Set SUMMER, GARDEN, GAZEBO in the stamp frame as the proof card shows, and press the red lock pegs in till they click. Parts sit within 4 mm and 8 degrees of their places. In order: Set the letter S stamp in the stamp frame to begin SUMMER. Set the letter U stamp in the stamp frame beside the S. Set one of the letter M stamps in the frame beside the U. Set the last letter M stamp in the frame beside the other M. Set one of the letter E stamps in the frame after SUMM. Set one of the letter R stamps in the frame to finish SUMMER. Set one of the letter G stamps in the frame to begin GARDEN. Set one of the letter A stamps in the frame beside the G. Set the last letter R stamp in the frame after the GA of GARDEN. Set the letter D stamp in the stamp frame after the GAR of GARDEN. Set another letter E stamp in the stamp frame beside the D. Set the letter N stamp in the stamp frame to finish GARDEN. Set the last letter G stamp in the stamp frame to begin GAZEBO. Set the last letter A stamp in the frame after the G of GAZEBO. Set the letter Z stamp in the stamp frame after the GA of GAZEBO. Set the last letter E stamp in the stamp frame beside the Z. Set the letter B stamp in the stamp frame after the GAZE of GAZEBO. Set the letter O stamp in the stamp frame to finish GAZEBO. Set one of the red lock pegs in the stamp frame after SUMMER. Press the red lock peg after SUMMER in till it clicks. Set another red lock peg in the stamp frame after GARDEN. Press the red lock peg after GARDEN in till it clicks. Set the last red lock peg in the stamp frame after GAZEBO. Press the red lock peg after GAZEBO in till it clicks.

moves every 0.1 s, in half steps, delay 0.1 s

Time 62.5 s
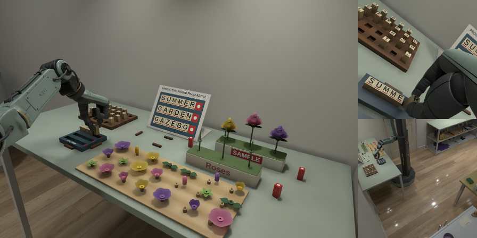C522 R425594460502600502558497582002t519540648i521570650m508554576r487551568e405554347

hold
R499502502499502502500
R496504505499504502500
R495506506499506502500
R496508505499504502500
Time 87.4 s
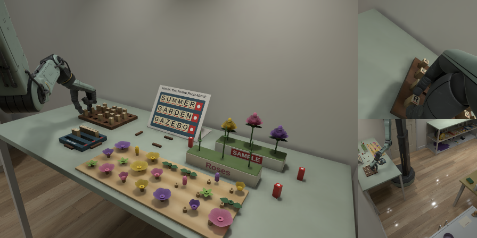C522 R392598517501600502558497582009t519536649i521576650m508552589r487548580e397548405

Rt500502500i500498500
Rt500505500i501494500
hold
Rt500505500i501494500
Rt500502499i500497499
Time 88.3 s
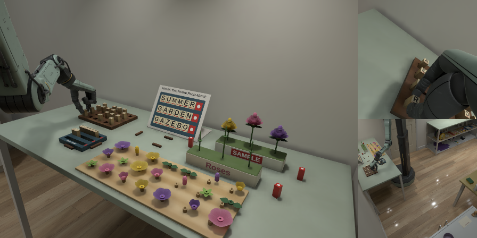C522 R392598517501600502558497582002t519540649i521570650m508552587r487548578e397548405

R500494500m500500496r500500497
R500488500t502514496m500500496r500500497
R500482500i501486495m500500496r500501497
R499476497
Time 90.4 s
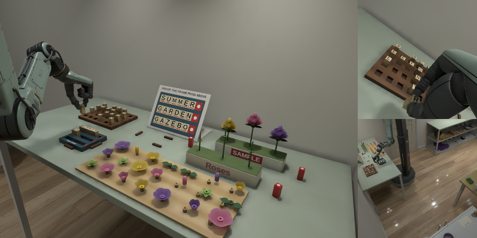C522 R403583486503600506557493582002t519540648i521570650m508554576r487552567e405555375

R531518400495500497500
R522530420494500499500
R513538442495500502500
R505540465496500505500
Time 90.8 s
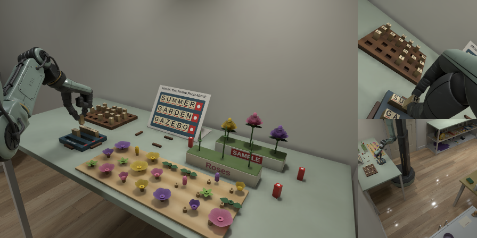C522 R409586464504600504557494582002t519540648i521570650m508554576r487552567e409555353

R500536485
R497522497499498502500
R498508499
hold
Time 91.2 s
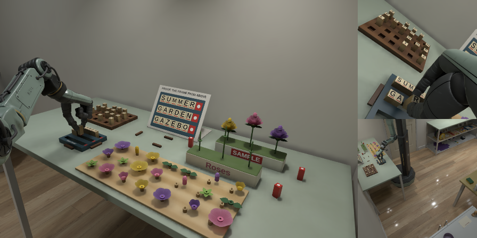C522 R410594459502600502557497582002t519540648i521570650m508554576r487552567e410554347

hold
R499500502499502502500
R496502505499506502500
R495506506499506502500
R496508505499504502500
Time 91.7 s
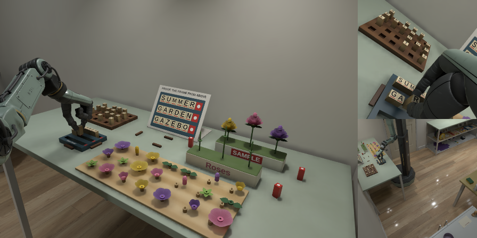C522 R409594460501600502559498581002t519540648i521570650m508554576r487552567e410554348

R497510501
R500510500
R500512500
R500512500
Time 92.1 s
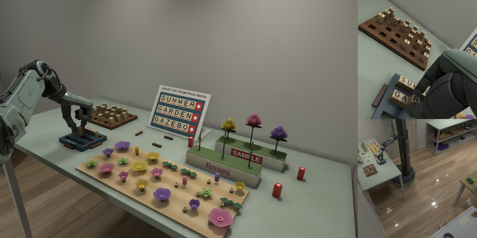C522 R409596460500600502560499580002t519540648i521570650m508554576r487552567e410554349

R500512500
R500510500
R500510500
R500510500
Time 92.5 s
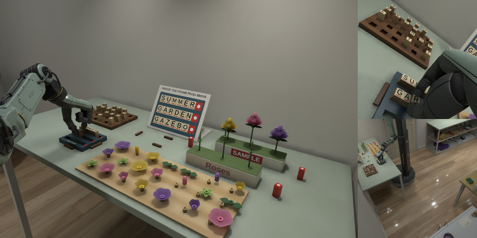C522 R409599460500600502560499580002t519540648i521570650m508554576r487552567e410554348

hold
R500502500
hold
hold
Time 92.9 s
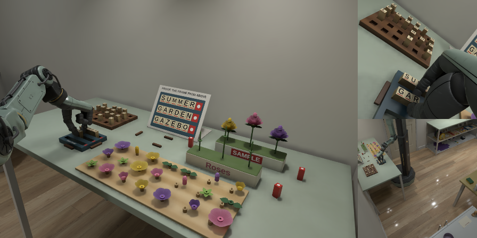C522 R409600460500600502560499580002t519540648i521570650m508554576r487552567e410554348

R499500497t501507498i501493498
Rt501500500i500499500
R499500497t500499500i500501500
R497498497t500499500
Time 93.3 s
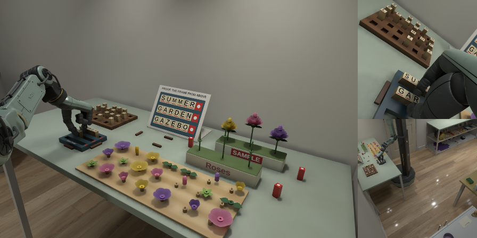C522 R408600460500600502560499580004t519539648i521571650m508554576r487552567e410554348

Rt500499500
R500496500t500499500i500500499
R500490500t500498500i500502499
R500482500
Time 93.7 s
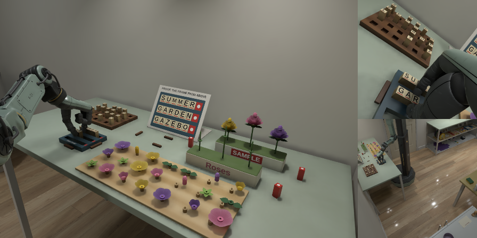C522 R408599459500600502560499580006t519538648i521573650m508554576r487552567e410554348

R500476500
R501470503i499501500m500498503r500498504
R509468519i499501501m500500505r500498506
R519470540500502500500t500499500m500500505r500499506
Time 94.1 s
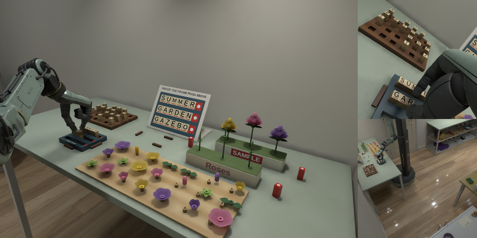C522 R409594460500600502560499580008t519537648i521575649m508552578r487551569e410554349

R529478562i500501500m500500509r500499507
R537484577503502499500r500499506
R544488591503502497500m500500506r500498505
R549492595503504497500
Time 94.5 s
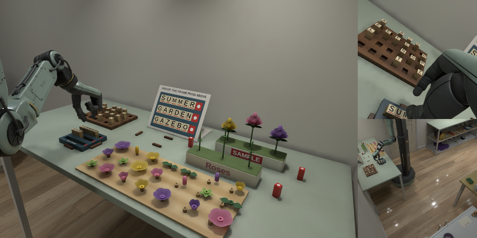C522 R417589477500600503561498579009t519536648i521576650m508552588r487549578e406556366

R549494598503502497500
R550496600503500497500
R551498599503500497500
R549500595
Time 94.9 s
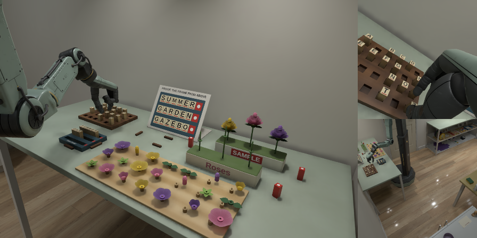C522 R427588497501600504562496579009t519536648i521577650m508552589r487548579e407554382

R545502585503498499500
R542504577
R534508564501496498500
R527514552500496500500
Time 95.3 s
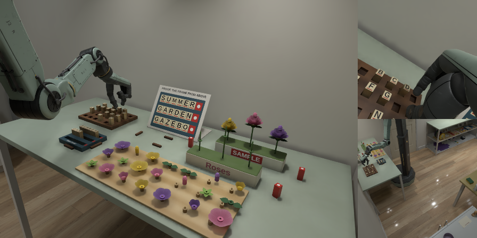C522 R437589516502600504560496580009t519536648i521577650m508552589r487548579e411549403

R518518537498496499500
R511518523497496501500
R504512511
hold
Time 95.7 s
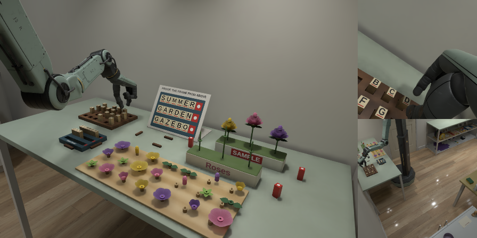C522 R440592522501600502558498581009t519536648i521577650m508552589r487548579e413546409

hold
hold
R497508503
R495516506
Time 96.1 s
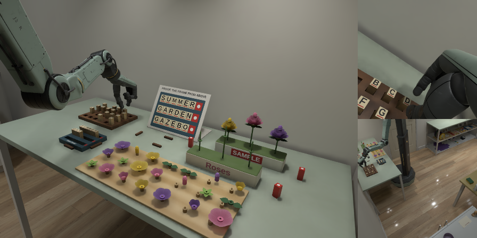C522 R440593522501600502558497581009t519536648i521577650m508552589r487548579e413546409

R495520506
R495522502
R497518501
R500512500
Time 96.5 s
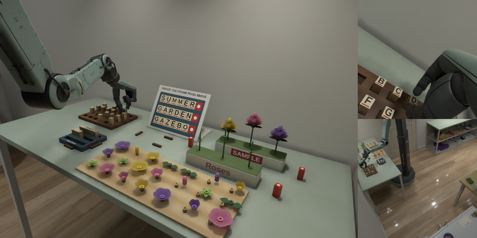C522 R439598523501600502558498581009t519536648i521577650m508552589r487548579e413546410

R500506500
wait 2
Rt501501500
Rt500504500i500496500
hold
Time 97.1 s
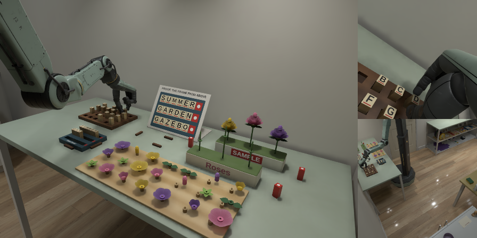C522 R439598523501600502558497581009t519537648i521576650m508552589r487548579e412546410

Rt500504500i500496500
Rt500503500i500496500
Rt500499500i500499500
Rt501505498i501495498m500500499r500501499
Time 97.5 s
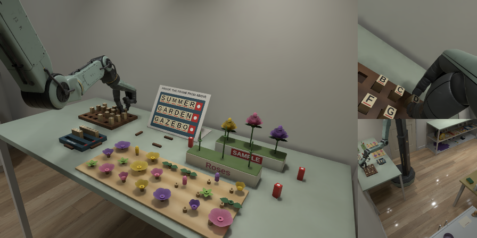C522 R439598523501600502558497581003t519540649i521573650m508552589r487548579e413546410

Rt502511497i502490497m500500496r500500496
Rt501514496i502488496
R501496498i502488496m500500496r500500496
R501490498i502487495m500500496r500500497
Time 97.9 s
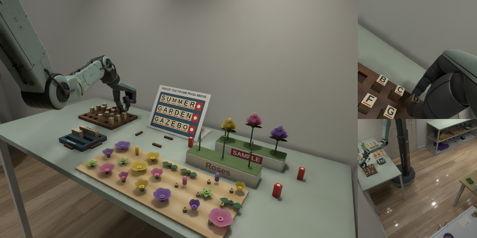C522 R439598523501600502558498581001t519542648i522571650m508553585r487548576e413546410

R500482500i502487496m500500496r500500497
R500474500t502513496m500500496r500501497
R500466500m500500496r500501497
R500460500
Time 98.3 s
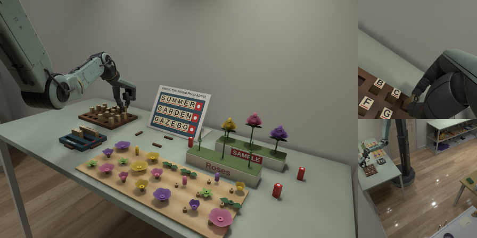C522 R439593523501600503558497581001t519541648i522571650m509553580r487549571e413546410

R500468500498498499500m500500497r500501497
R500478500
R500488500500500500500m500501498r500501498
Rr500502499
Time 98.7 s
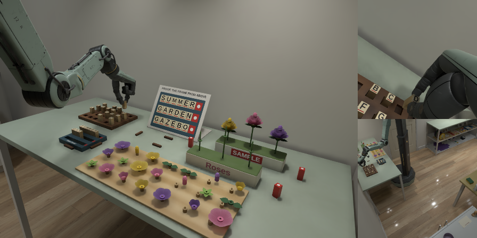C522 R439588523501600502558498582001t519541648i522571650m509553577r487550568e413545411

hold
hold
R494490484503502499500
R487480465506502496500
R476478443506502496500
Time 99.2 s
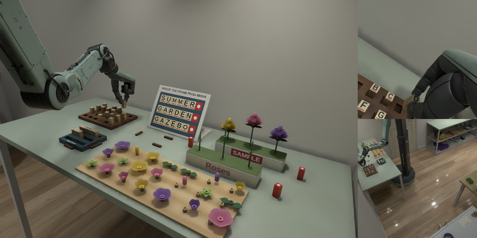C522 R438586521502600504558496581002t519541648i522571650m509554576r487552568e412546409

R469482424505502498500
R464490406503502499500
R459496393
R457498388
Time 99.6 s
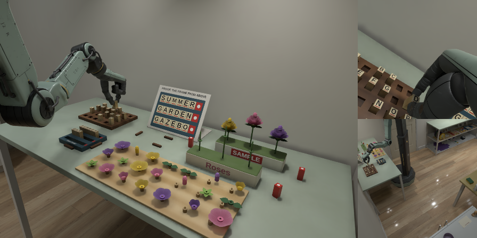C522 R430582500504600508559492580002t519541648i522571650m509554576r487552568e408554387

R456500385497500501500
R456504385496498500500
R458508386496498500500
R461516394495498502500
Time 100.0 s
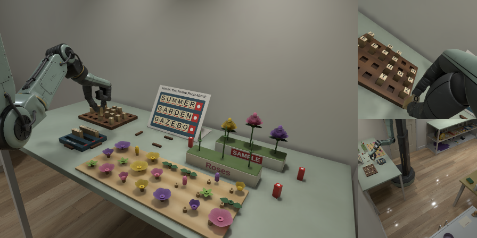C522 R422583478504600507559492581002t519541648i522571650m509554576r487552568e406556369

R466522407494496504500
R473532430494496504500
R478540448495498502500
R486540469495498502500
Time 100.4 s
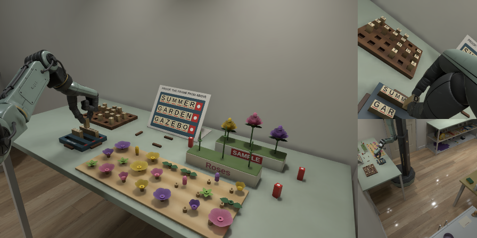C522 R415588460503600504557495582002t519541648i522571650m509554576r487552568e408554349

R491534485497498503500
R495520496
hold
hold
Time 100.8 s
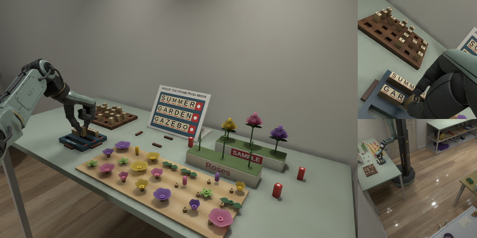C522 R413594457502600502556497582002t519541648i522571650m509554576r487552568e409553344

hold
R499502502500502500500
R497504503501506503500t503513496
R494506504500508504500
R496508505501506503500
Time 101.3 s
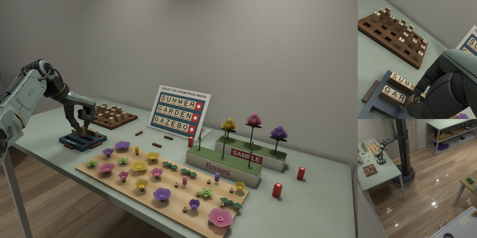C522 R412595457500600502560498580002t520541648i522571650m509554576r487552568e409553345

R498508504
R500510500
R500512500
R500512500
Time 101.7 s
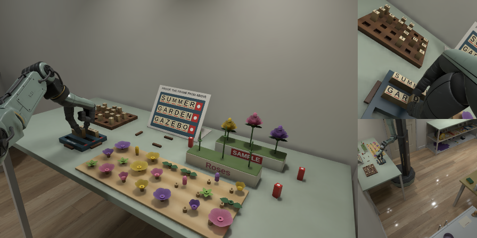C522 R412597458500600503560498580002t520541648i522571650m509554576r487552568e410553345

R500510500
R500510500
R500512500
R500510500
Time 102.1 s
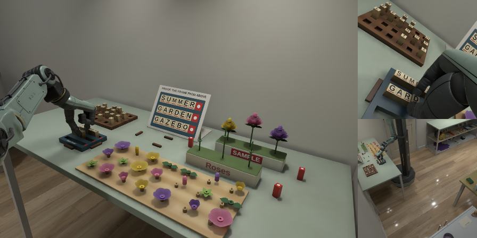C522 R412600458500600503560498580002t520541648i522571650m509554576r487552568e410553345

R500506500
hold
hold
hold
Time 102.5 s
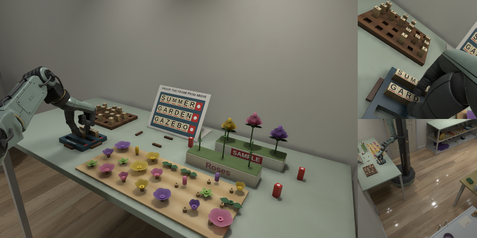C522 R412600458500600503560498580002t520541648i522571650m509554576r487552568e410553345

R498502499t501506498i501494498
R499502497t501500500i500499500
R499502497t500499500i500501500
R499500497
R499498497t500499500i500501500
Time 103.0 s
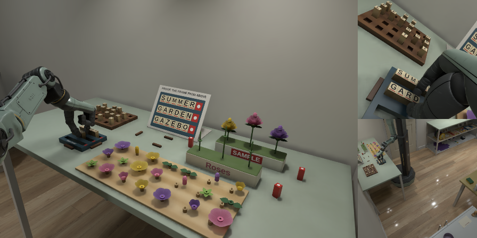C522 R412600458500600503560498580004t520540648i522572650m509554576r487552568e410553344

R501496498t500499500i500501500
R500490500t500498500i500502500
R500484500
R500476500m500500502r500499502
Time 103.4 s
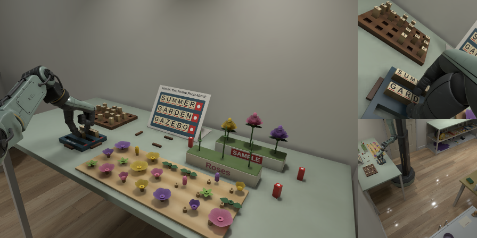C522 R412599457500600503560498580006t520539648i522574650m509554576r487552568e410553344

R500470504t500499500i499501500r500498506
R499468522m500497506r500497508
R500470544500502500500t500499500m499499509r500498508
R501476569503502499500
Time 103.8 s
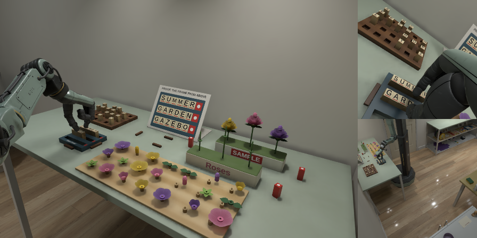C522 R412592460500600503561498580007t520537648i521576650m509552581r487549575e409554351

R501482589m500501505r500500503
R499488601503500499500m500500503r500500502
R501492608m500500503
R502496611503500499500
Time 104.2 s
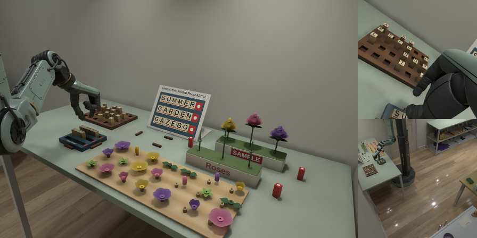C522 R412589477500600504561496579008t520537648i521576650m508552587r487549579e407556366

R501496613503498497500
R499498612
R501500608503498499500
R500502599
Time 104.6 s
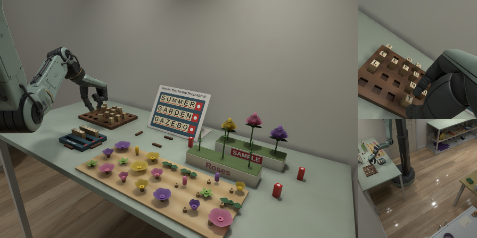C522 R412588505501600505560495580008t520537648i521576650m508552589r487549579e404552395

R501504589502498501500
R500510575
R501514560500498500500
R499518541496498498500
